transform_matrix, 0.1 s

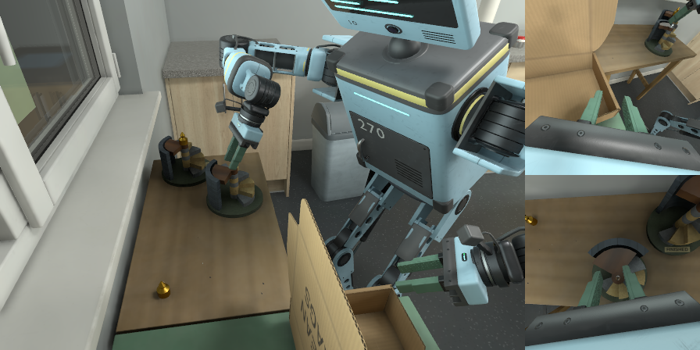R 479 -212 142, 43 -10 -90, -21 -98 1, 36. L 407 306 138, 46 -67 -58, -82 -57 0, 36. Base. Camera 848 505 639, -46 -69 -56, -83 55 0
right matrix: 0.878 -0.211 0.431 0.479 -0.184 -0.977 -0.104 -0.212 0.443 0.012 -0.897 0.142; gripper: 0.036
left matrix: 0.328 -0.823 0.463 0.407 -0.479 -0.567 -0.670 0.306 0.814 -0.001 -0.581 0.138; gripper: 0.036
base: 0.000 0.000 0.000

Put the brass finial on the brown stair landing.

right matrix: 0.867 -0.168 0.469 0.520 -0.144 -0.986 -0.088 -0.204 0.477 0.008 -0.879 0.148; gripper: 0.046
left matrix: 0.329 -0.824 0.462 0.407 -0.479 -0.567 -0.670 0.306 0.814 -0.001 -0.581 0.138
